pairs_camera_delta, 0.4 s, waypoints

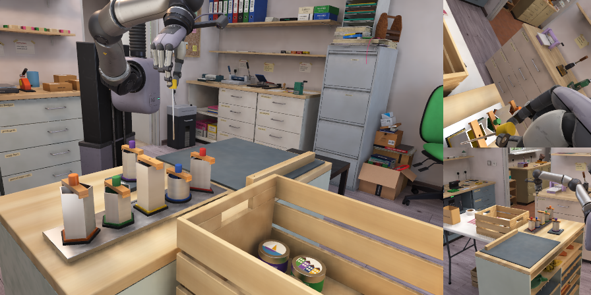R -103 -137 631, -4 96 29, -36 26 -90, 4, tips 14 27 104, 14 50 105, 6 37 53, -8 36 47. Base. Camera 340, 5 -96 -28

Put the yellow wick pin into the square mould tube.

position x=-42 y=+21 z=-29 rotation rx=-0.9 ry=+9.3 rz=+3.6 grip=-4 thumb thumb_x=+2 thumb_y=+11 thumb_z=-3 index index_x=+1 index_y=-10 index_z=-3 middle middle_x=+0 middle_y=+0 middle_z=+0 ring ring_x=+0 ring_y=+0 ring_z=+0 | base forward=+0 left=+0 turn_left=+0.0
